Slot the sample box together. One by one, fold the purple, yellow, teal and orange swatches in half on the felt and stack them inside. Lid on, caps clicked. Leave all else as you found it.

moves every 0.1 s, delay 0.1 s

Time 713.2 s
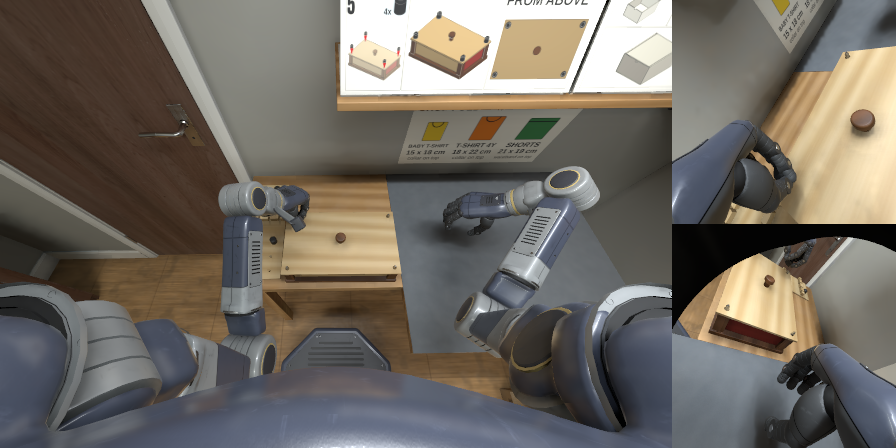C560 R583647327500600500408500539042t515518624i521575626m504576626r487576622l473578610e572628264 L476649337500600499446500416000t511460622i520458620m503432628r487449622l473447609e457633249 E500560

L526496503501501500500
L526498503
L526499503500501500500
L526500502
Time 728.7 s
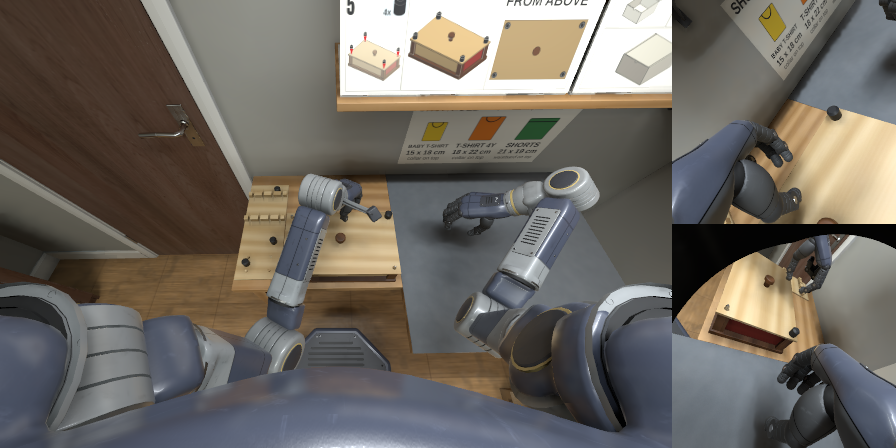C560 R583647327500600500408500539042t515518624i521575626m504576626r487576622l473578610e571628264 L507646341500600500456500410033t515477624i524430625m506428625r490460566l479461559e470629254 E500560

L475500496500498500500
L474500497500497501500
L474500497
L473500497500498500500
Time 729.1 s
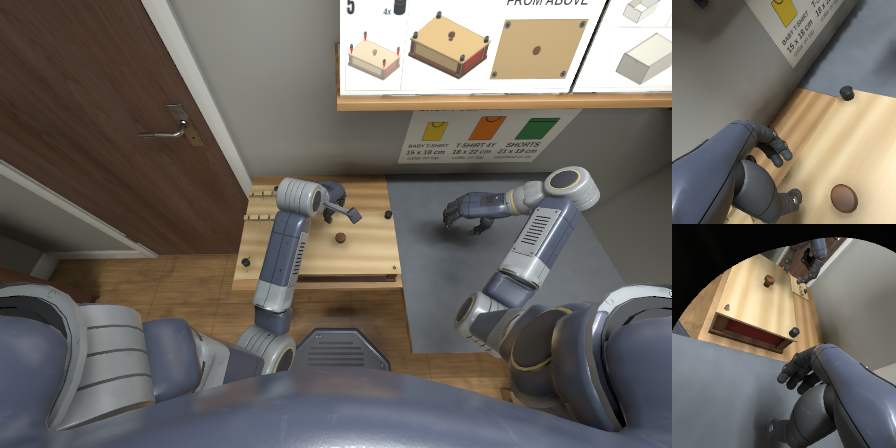C560 R583647327500600500408500539042t515518624i521575626m504576626r487576622l473578610e571628264 L496646340500600500459500409035t515478624i524428625m506428625r490460566l479461559e466631251 E500560

L474501496500498500500
L474501496500497500500
L474502496500497500500
L474503496500498500500
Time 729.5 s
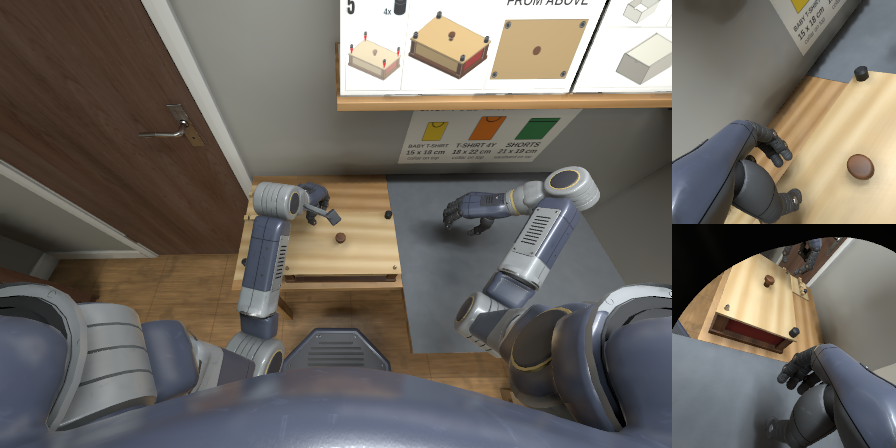C560 R583647327500600500408500539042t515518624i521575626m504576626r487576622l473578610e572628264 L485647338500600500463500407035t515478624i524428625m506428625r490460566l479461559e460632249 E500560

L474503497500498500500
L475503497500498500500
L475504496500497500500
L475504496500497500500
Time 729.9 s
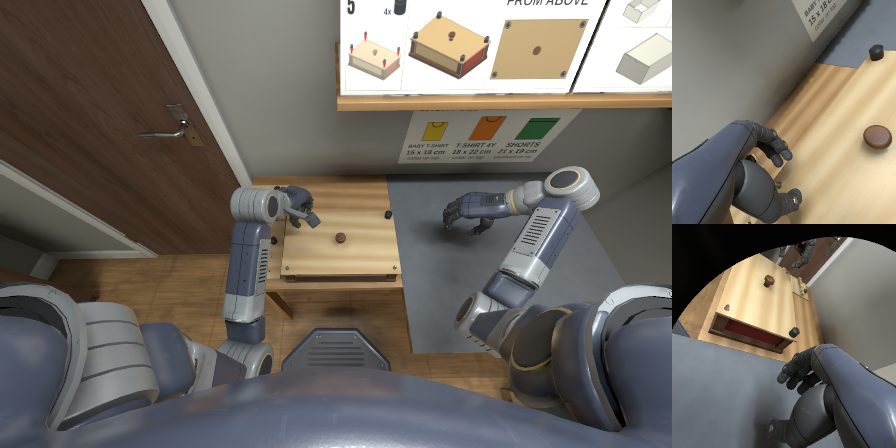C560 R583647327500600500408500539042t515518624i521575626m504576626r487576622l473578610e572628264 L474648337500600500466500406035t515478624i524428625m506428625r490460566l479461559e456633246 E500560

L474504496500498500500
L474503496500498500500
L474503497500497500500
L475504497500497500500
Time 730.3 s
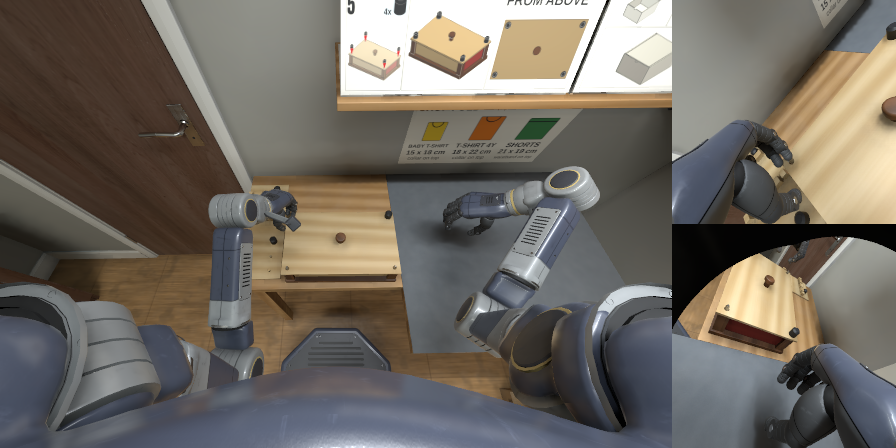C560 R583647327500600500408500539042t515518624i521575626m504576626r487576622l473578610e572628264 L463650336500600500469500405035t515478624i524428625m506428625r490460566l479461559e452634244 E500560

L477506496500498500500
L478508496500498500500
L481512497
L485516497
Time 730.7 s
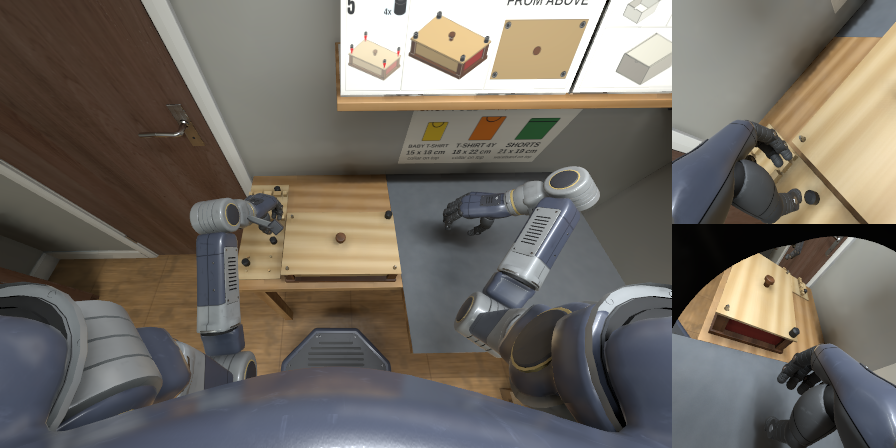C560 R583647327500600500408500539042t515518624i521575626m504576626r487576622l473578610e572628264 L453653335500600500473500404035t515478624i524428625m506428625r490460566l479461559e449634241 E500560

L489521497
L491523498
L495524498
L498524498
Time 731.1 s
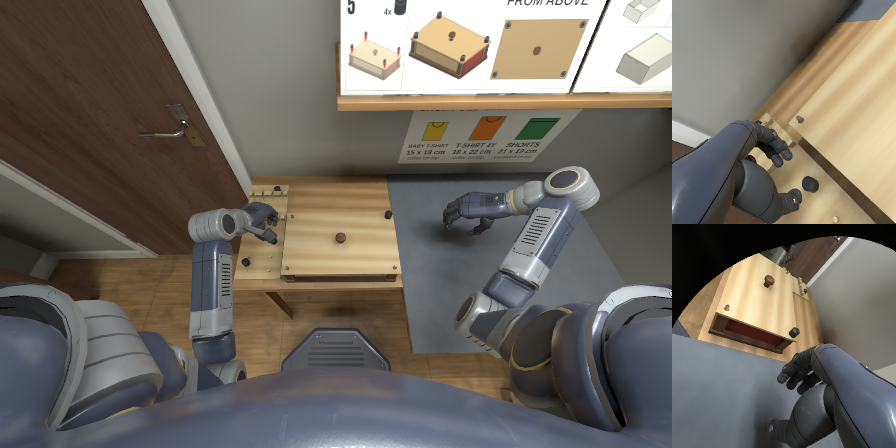C560 R583647327500600500408500539042t515518624i521575626m504576626r487576622l473578610e572628265 L449662334500600500472500404035t515478624i524428625m506428625r490460566l479461559e445634237 E500560

L500520498
L500515498
L500508499
hold
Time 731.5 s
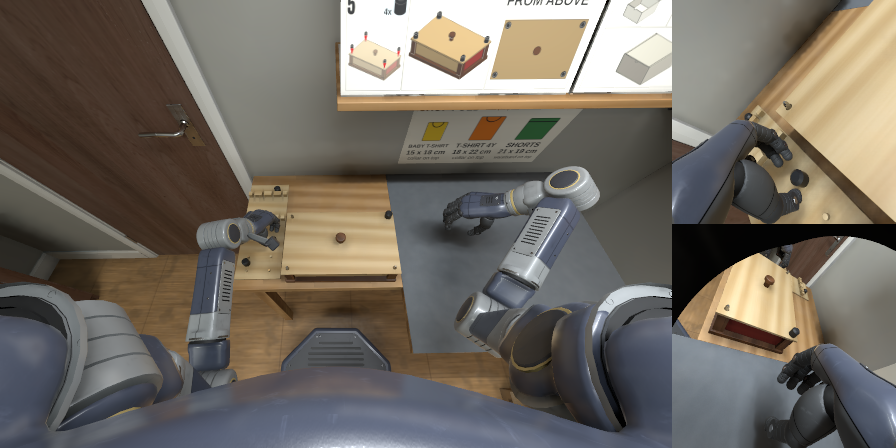C560 R583647327500600500408500539042t515518624i521575626m504576626r487576622l473578610e572628265 L449671334500600500472500404035t515478624i524428625m506428625r490460566l479461559e442633234 E500560

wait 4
L500500499
hold
hold
L500501499i500501500
L500502499i500499500m500501500
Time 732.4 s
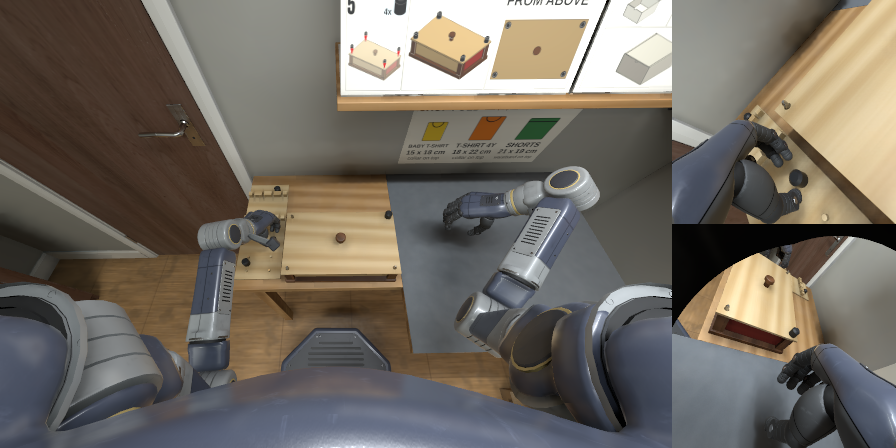C560 R583647327500600500408500539042t515518624i521575626m504576626r487576622l473578610e572628265 L449671334500600500472500404035t515478624i524428625m506428625r490460566l479461559e442633234 E500560

L500504499i500501500
L500505499i500499500
L500506499t500495499i500503500m500502499
L500506499t500499500i500502500m500501500
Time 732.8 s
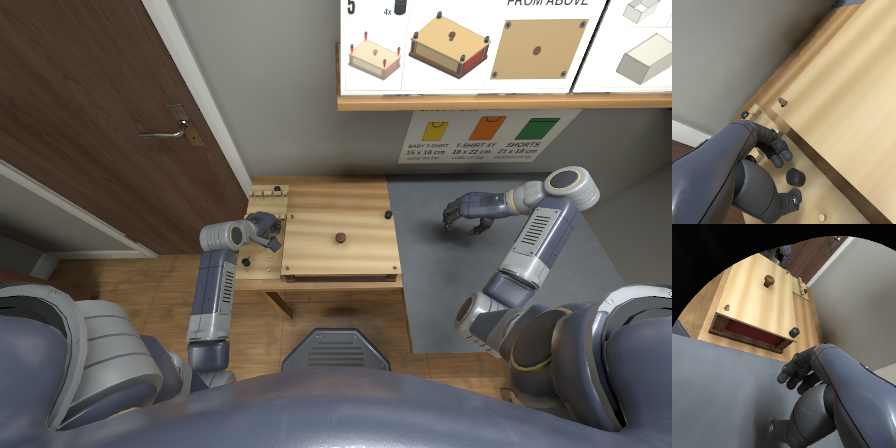C560 R583647327500600500408500539042t515518624i521575626m504576626r487576622l473578610e572628265 L449673334500600500472500404034t515478624i524428625m506429625r490460566l479461559e441633233 E500560

L499506499t500495499m500503499
L499506499t500502500i500499500m500499500
L500505499t500497500i500502500m500502500
L500503500t500502501i500501500m500499501e497500500
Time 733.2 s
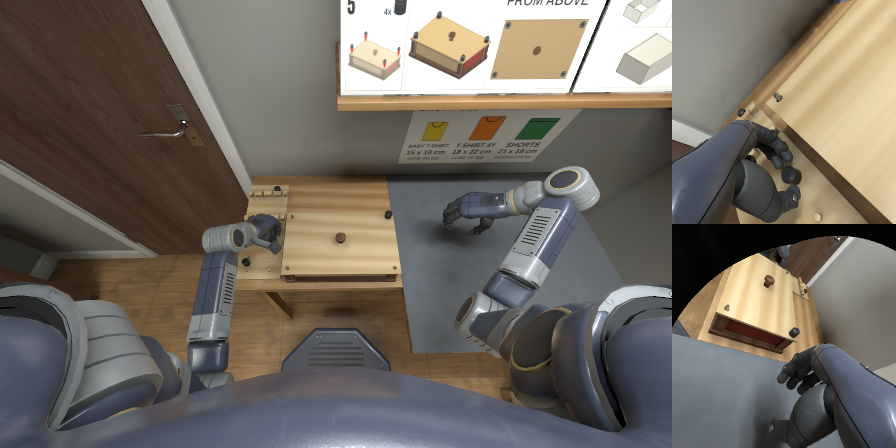C560 R583647327500600500408500539042t515518624i521575626m504576626r487576622l473578610e572628265 L449676334500600500472500404030t515475624i524430625m506431625r490460566l479461559e441633233 E500560

Li500501500
L500500499
Li500499500
hold
Lt500496500i500504500m500505500
Lt500495500
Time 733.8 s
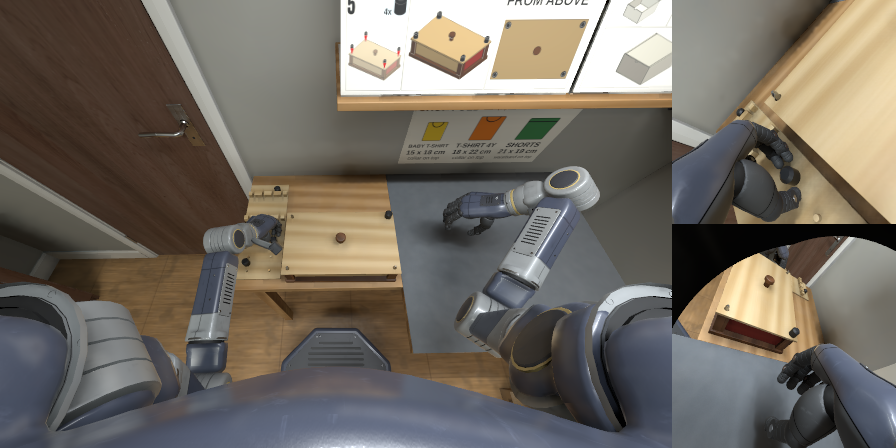C560 R583647327500600500408500539042t515518624i521575626m504576626r487576622l473578610e572628265 L449676334500600500472500404031t515476624i524430625m506430626r490460566l479461559e440633233 E500560

Lt500495500m500506500
Lt500495500i500505500m500506500
Lt500496500m500506500
Lt500496500i500505500m500506500
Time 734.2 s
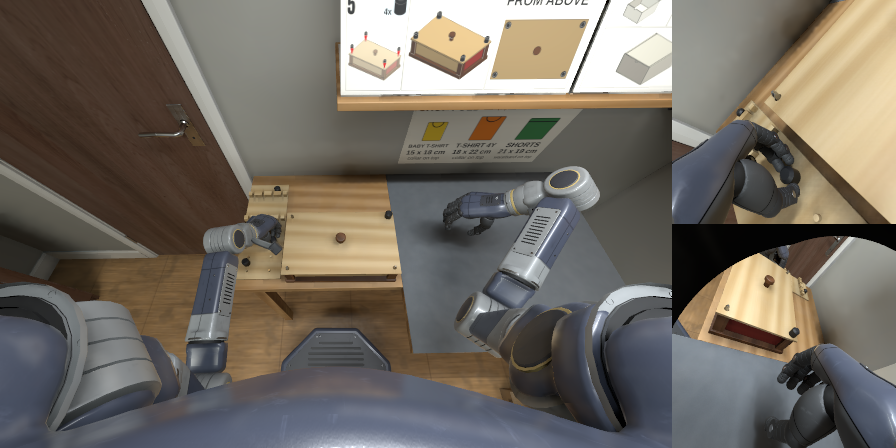C560 R583647327500600500408500539042t515518624i521575626m504576626r487576622l473578610e572628265 L449676334500600500472500404020t515471624i524435625m506437626r490460566l479461559e440633233 E500560

Lt500501500i500505500m500500499
Li500505500
Lt500494498i500501499m500504498
Lt501485496i499503498m500508497r500500498l500500498
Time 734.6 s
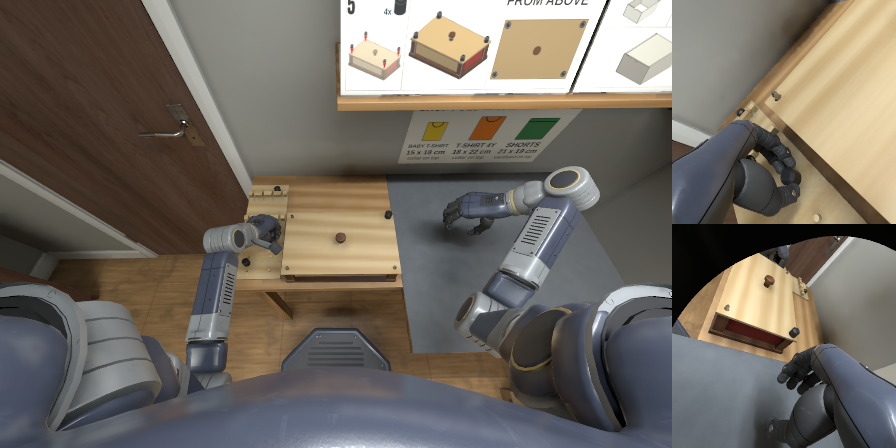C560 R583647327500600500408500539042t515518624i521575626m504576626r487576622l473578610e572628265 L449676334500600500472500404018t515472625i524440626m506438626r490460566l479461559e440633233 E500560

Lt501484496m500508498r500500497l501500497
Lt501484496i499505498m500508497
Li499506498m500509497r500500497l501499497
Li499507498r500500497
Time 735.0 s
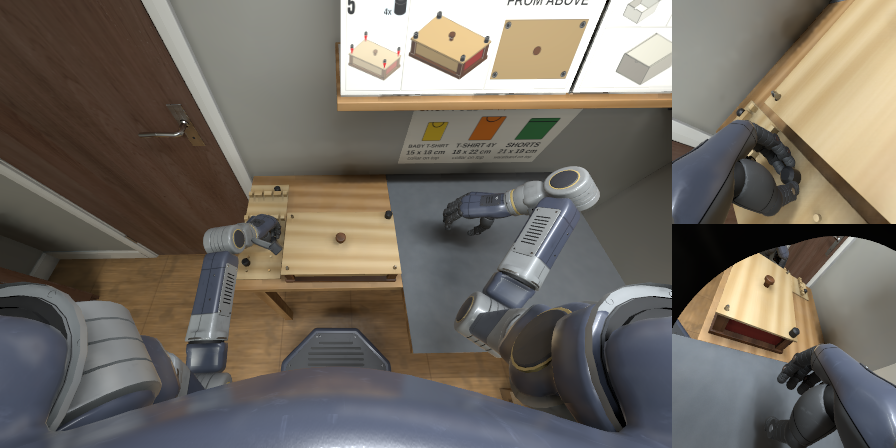C560 R583647327500600500408500539042t515518624i521575626m504576626r487576622l473578610e572628265 L449676334500600500472500404014t515469624i524439625m506439626r490460563l479461557e440633233 E500560

Ll500500498
Lr500500497l500500498
hold
Li499506498r500499497l500499498
L499495499
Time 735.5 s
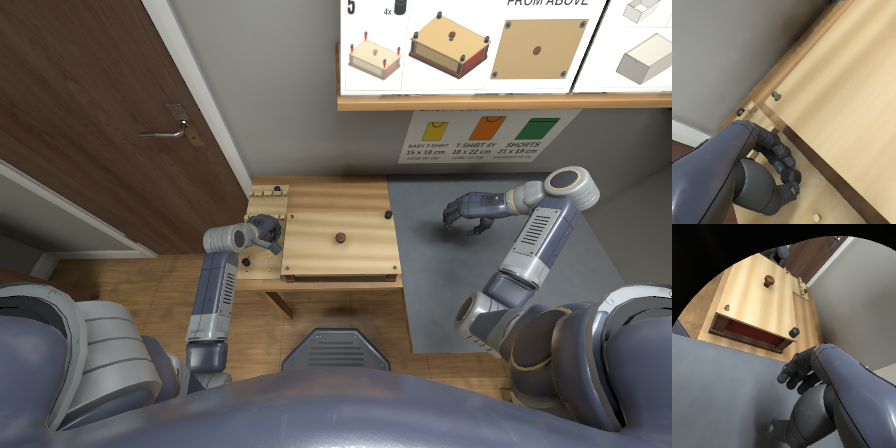C560 R583647327500600500408500539042t515518624i521575626m504576626r487576622l473578610e572628265 L449676334500600500472500404014t515469625i524440625m507440626r490460559l479460553e440633233 E500560

L499489499
L500481499t501485495r500499498l500499499
L501477499m499510495
L503475498
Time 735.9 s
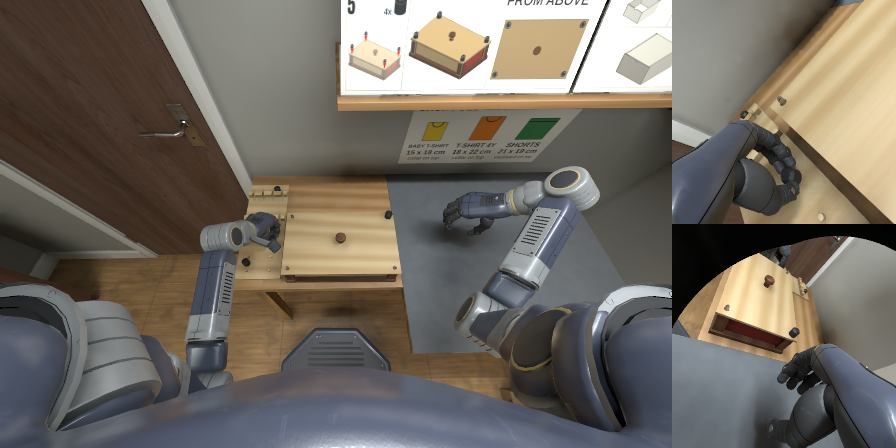C560 R583647327500600500408500539042t515518624i521575626m504576626r487576622l473578610e572628265 L449672334500600500472500404014t515469625i524440625m507439626r490459557l478459552e441633233 E500560

L505476497m499510496r499498499
L508477497
L510477496
L511478496
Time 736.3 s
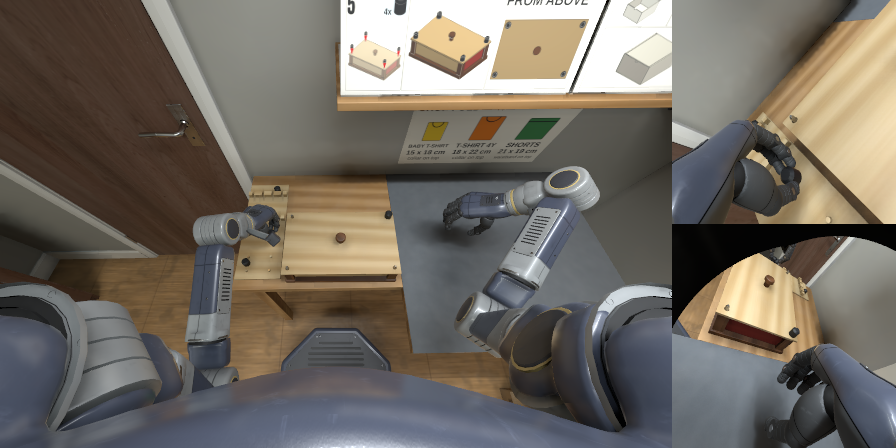C560 R583647327500600500408500539042t515518624i521575626m504576626r487576622l473578610e572628265 L451662333500600500473500404014t516469624i524440625m506440626r490457556l478458551e443633235 E500560

L513481495
L515484494
L517487494500501500500
L519491493500503500500
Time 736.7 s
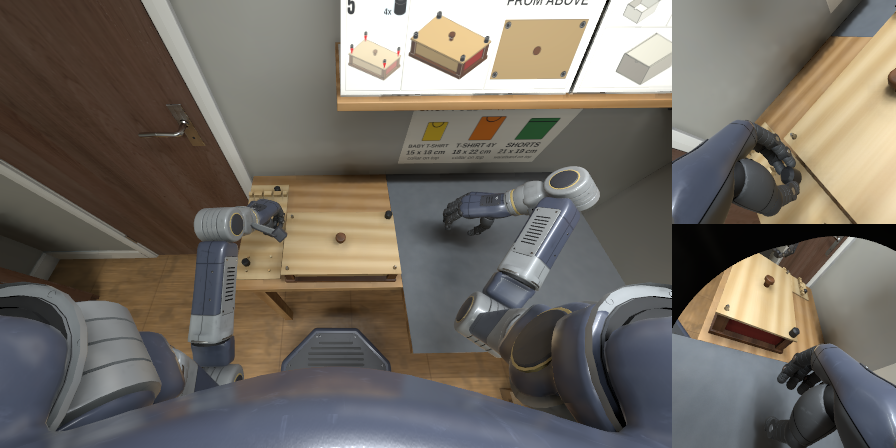C560 R583647327500600500408500539042t515518624i521575626m504576626r487576622l473578610e572628265 L457653331500600500473500404014t516469624i524440625m506440626r490457556l478458551e444634236 E500560

L521494493500503500500
L523496492499503500500
L523497492500503500500
L523497492500504499500
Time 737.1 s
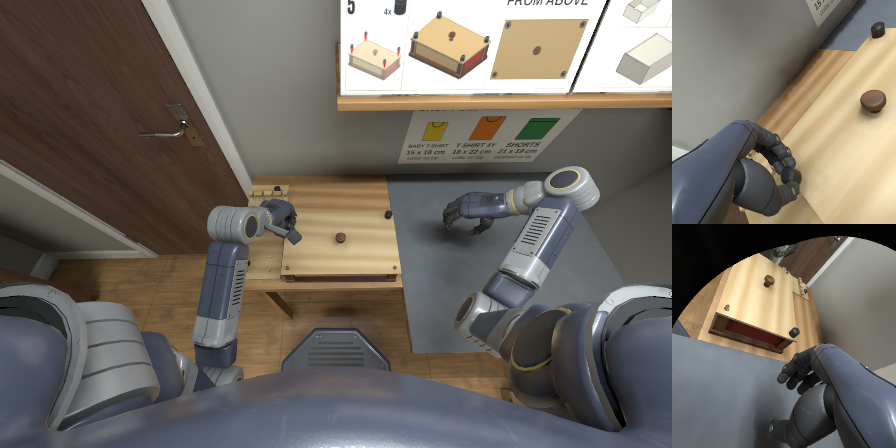C560 R583647327500600500408500539042t515518624i521575626m504576626r487576622l473578610e572628265 L466650329500600500469500405014t516469624i524440625m506440626r490457556l478458551e443634237 E500560

L523497492500503499500
L523496492500503500500m499510495
L523496492500503500500
L524497491500503500500
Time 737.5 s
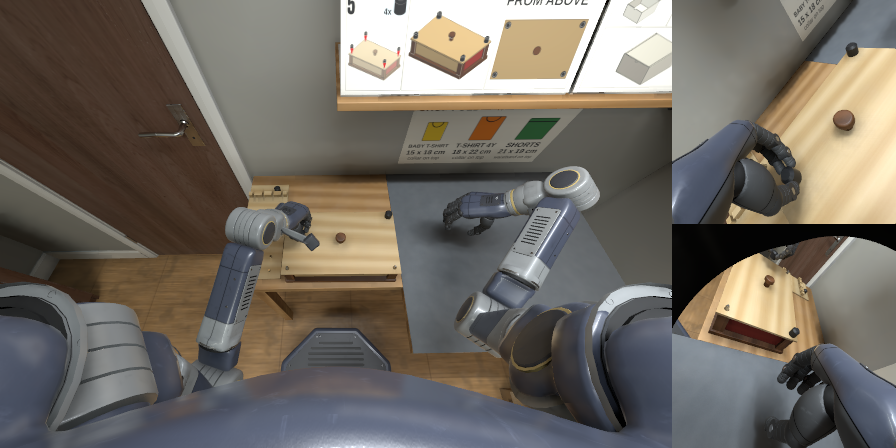C560 R583647327500600500408500539042t515518624i521575626m504576626r487576622l473578610e572628265 L477649326500600500464500407014t516469624i524440625m506440626r490457556l478458551e443634237 E500560

L523497491500503500500
L523497492500504500500
L523498492500503499500
L523498492500503499500t501483495m500510495
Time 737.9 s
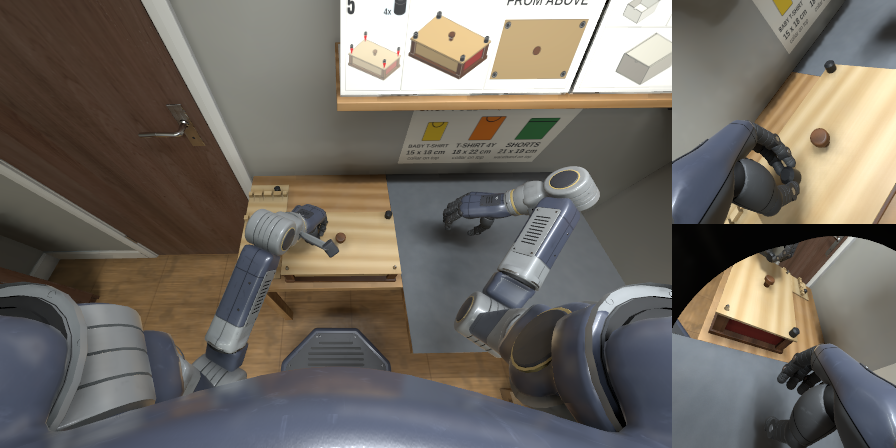C560 R583647327500600500408500539042t515518624i521575626m504576626r487576622l473578610e572628265 L487648322500600500459500409014t516469624i524440625m506440625r490457556l478458551e444634239 E500560

L523499492500503500500
L523500491500503500500m500511495
L523500491500503500500t501482494
L522501492500503500500i498507498
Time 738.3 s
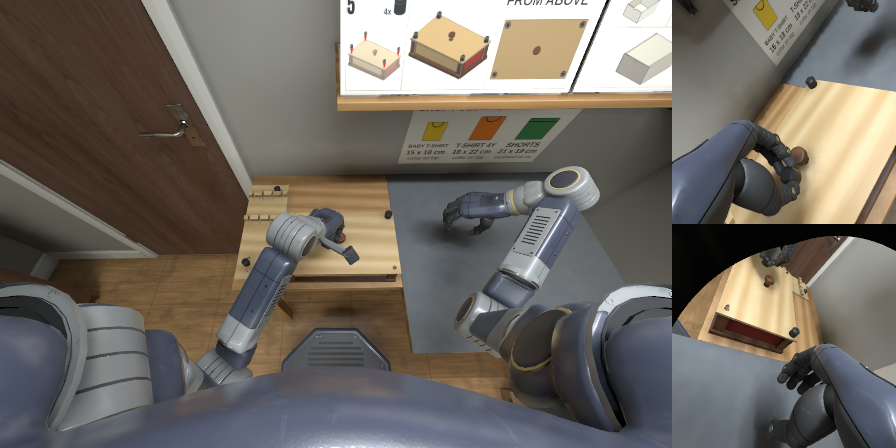C560 R583647327500600500408500539042t515518624i521575626m504576626r487576622l473578610e572628265 L498648319500600500456500410014t516469624i524440625m506440625r490457556l478458551e446634241 E500560

L522502492500502500500t501481494
L523502492500502499500
L523502492500503500500m499512495
L523502491500503500500
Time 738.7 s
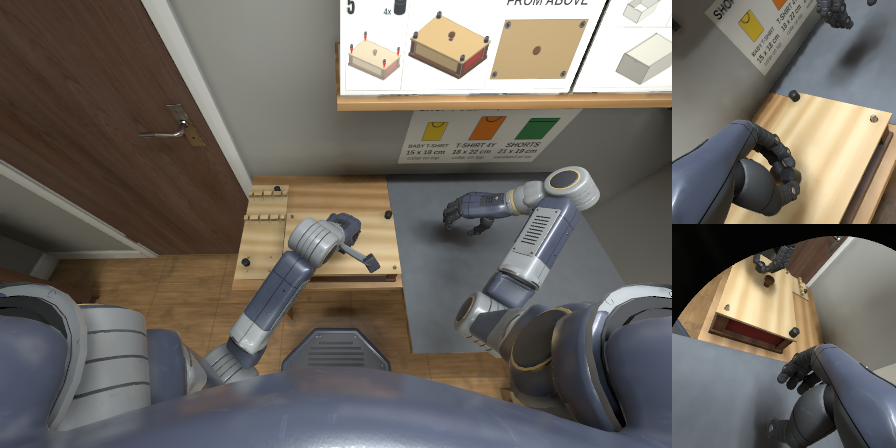C560 R583647327500600500408500539042t515518624i521575626m504576626r487576622l473578610e572628265 L508649316500600500452500412014t516469624i524440625m506440625r490457556l478458551e448634242 E500560

L523502491501503500500
L523502492501503499500
L523502492500502499500e513499501
L522502492500502500500
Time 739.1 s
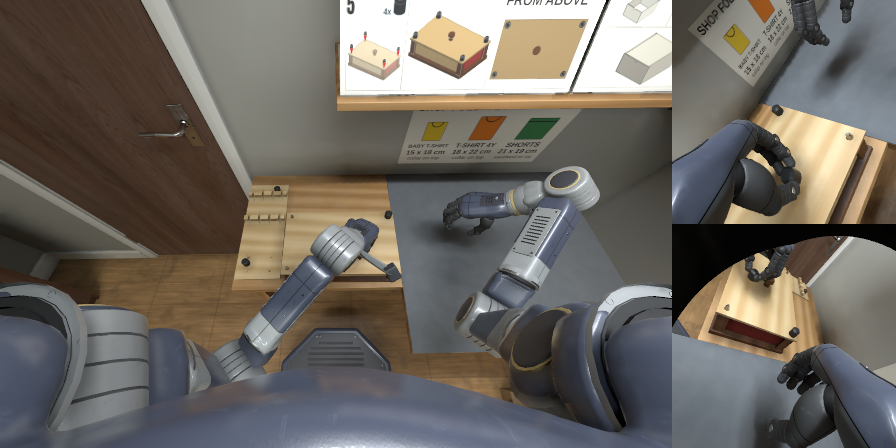C560 R583647327500600500408500539042t515518624i521575626m504576626r487576622l473578610e571628265 L518650312500600500448500414014t516469624i523440625m506441625r490457556l478458551e452634244 E500560

L523502491500503500500
L523502492500503500500
L522502492500503500500t500481494m500512494
L522502492
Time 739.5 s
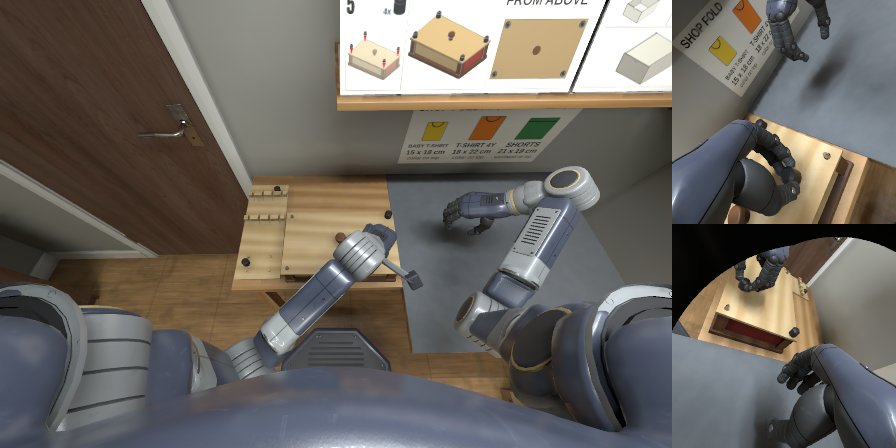C560 R583647327500600500408500539042t515518624i521575626m504576626r487576622l473578610e571628265 L529651309500600500445500416014t516469624i523440625m506441625r490457556l478458551e458633245 E500560

L522502492500502499500
L518501493500502499500t499480494
L512500495500502500500
L506500497t499479493
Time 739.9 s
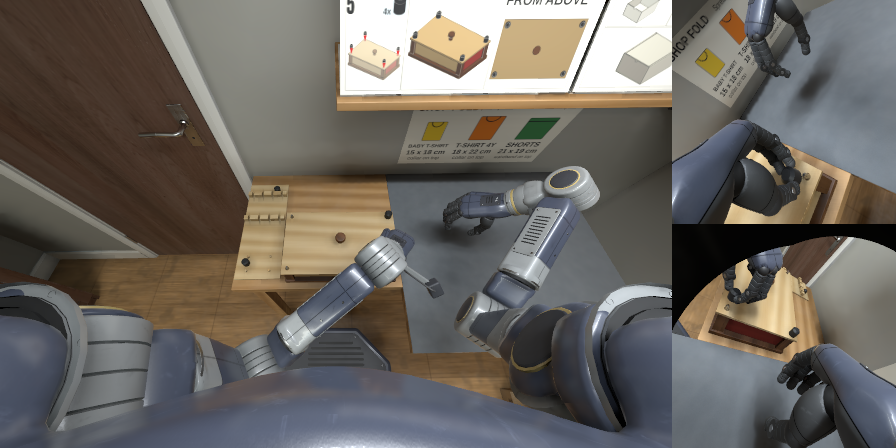C560 R583647327500600500408500539042t515518624i521575626m504576626r487576622l473578610e571628265 L538652306500600500442500418014t516469625i523440625m507441625r490457556l478458551e463632246 E500560

Lt500479493
hold
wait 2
L499500499
L499501499
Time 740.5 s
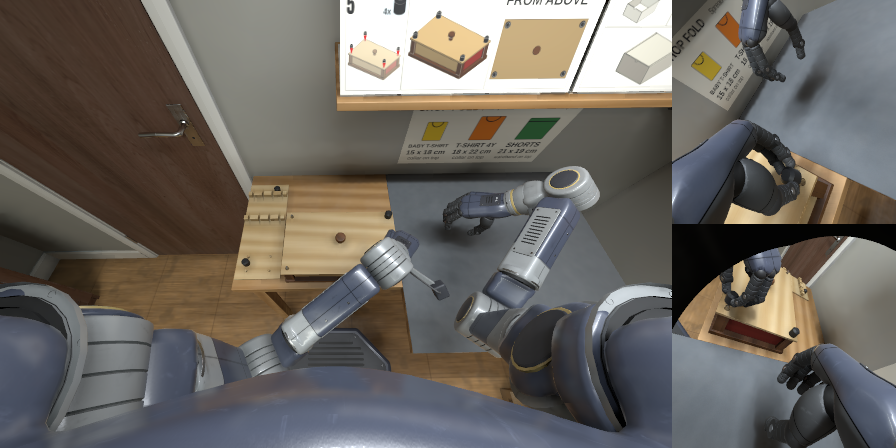C560 R583647327500600500408500539042t515518624i521575626m504576626r487576622l473578610e571628265 L540652306500600500442500419014t515469625i523440625m507441625r490457556l478458551e464632246 E500560

L499502499
L498503499
L498503499
L499502499
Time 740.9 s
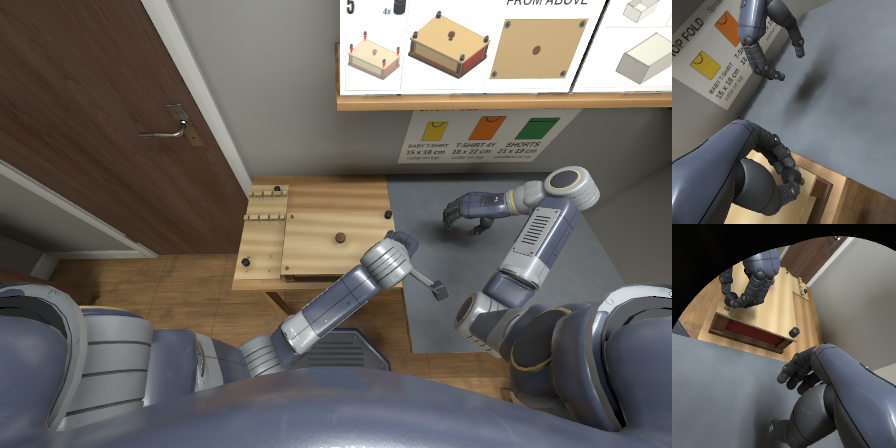C560 R583647327500600500408500539042t515518624i521575626m504576626r487576622l473578610e571628265 L540653306500600500442499419014t515469625i523440625m507441625r490457556l478458551e463632246 E500560

L499502499
L499503498
L499503498
L499503499
